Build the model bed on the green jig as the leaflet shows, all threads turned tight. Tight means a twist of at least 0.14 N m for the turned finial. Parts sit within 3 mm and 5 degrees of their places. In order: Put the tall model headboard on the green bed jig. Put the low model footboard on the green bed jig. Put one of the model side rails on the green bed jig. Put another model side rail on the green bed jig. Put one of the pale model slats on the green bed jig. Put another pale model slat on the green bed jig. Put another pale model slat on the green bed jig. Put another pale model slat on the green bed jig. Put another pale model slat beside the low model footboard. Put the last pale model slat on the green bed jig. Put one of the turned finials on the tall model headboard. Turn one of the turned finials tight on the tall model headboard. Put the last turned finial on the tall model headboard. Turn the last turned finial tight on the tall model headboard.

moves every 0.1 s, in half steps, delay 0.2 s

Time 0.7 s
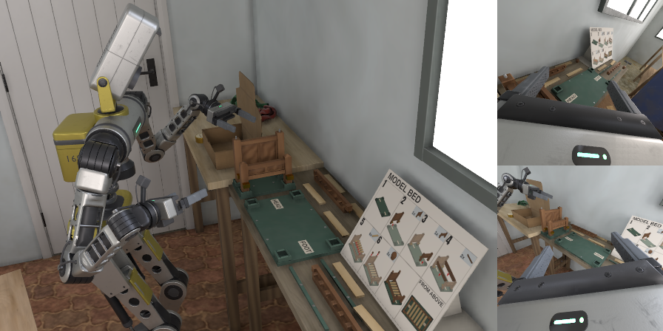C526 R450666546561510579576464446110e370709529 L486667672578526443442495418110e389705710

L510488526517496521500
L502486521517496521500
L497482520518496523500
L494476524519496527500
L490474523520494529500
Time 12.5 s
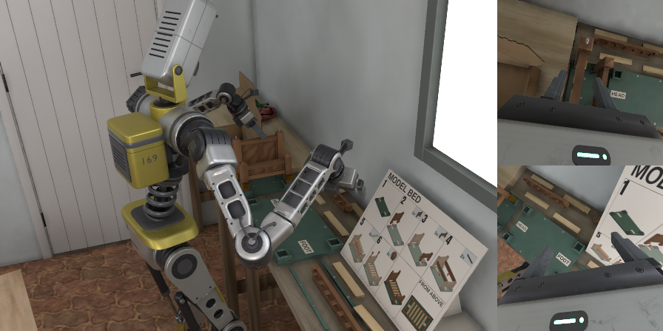C526 R554683569529577557589500454110e491676496 L499691695555582516528500404051e406676707

L498516501
L498506501
L500500500
L500500500500500500460
L500498500500500500460
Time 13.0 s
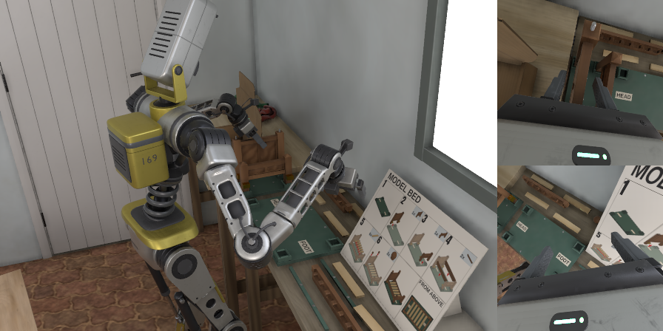C526 R554683569529577557589500454110e491676496 L499698695556582516528500404051e403678705

L500498500500500500470
hold
L500496500
L500480500
L500462500
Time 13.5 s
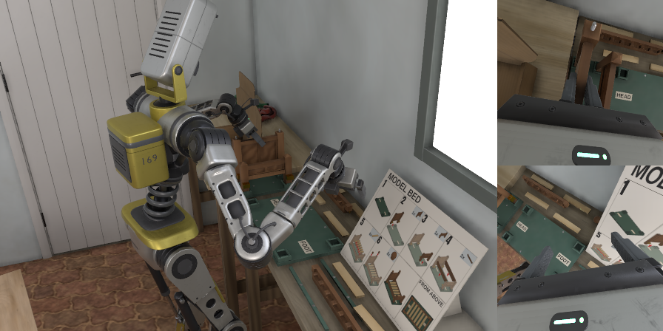C526 R554683569529577557589500454110e491676496 L499698695556582516528500404016e403678705

L502458499
L500462500
L500476500
hold
hold
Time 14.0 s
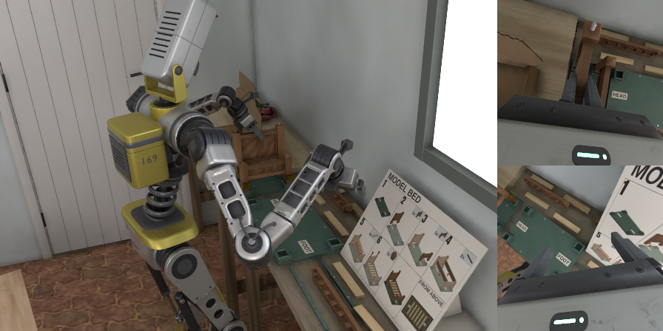C526 R554683569529577557589500454110e491676496 L499691695555582516528500404016e406675707

hold
L512478504
L528452506
L541428501
L549414487
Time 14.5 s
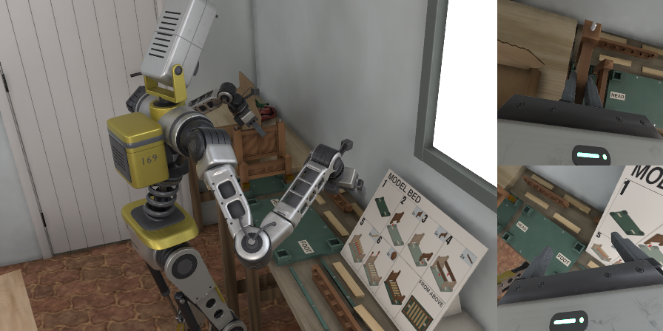C526 R554683569529577557589500454110e491676496 L501687696555582516528500404016e408675707

L550410469
L550418452e591450496
L551438434e579436498
L548462420499500498500e566434497
L529498413e550466486
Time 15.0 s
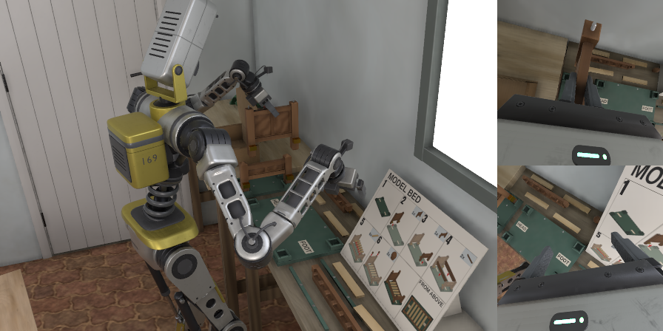C526 R554683569529577557589500454110e491676496 L514665688555582516528500404016e431665707

L510528407e534492484
L490550411e520508485
L476560419e511510489
L466570427e503514492
L466572438e500526489
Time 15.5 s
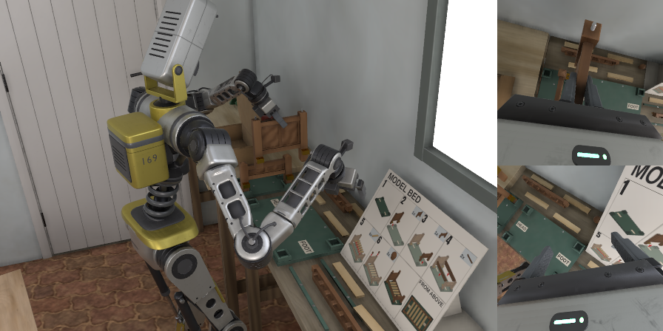C526 R554683569529577557589500454110e491676496 L518671665556581516528500404016e443658704

L476562458e496532489
L487548477e493526492
L493526492
hold
hold
